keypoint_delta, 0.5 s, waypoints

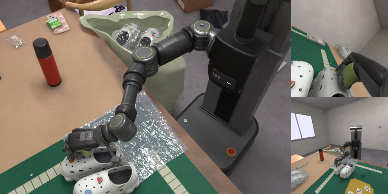R -232 893 423, -37 92 -14, -93 -37 5, 0, tips 23 46 75, 20 55 110, 6 50 71, -12 46 64, -27 44 58. Camera 982, 0 80 60, 100 -1 0

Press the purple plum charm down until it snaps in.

R496501499505502506505503505t499498502i502490496m500500500r500500500l499500501
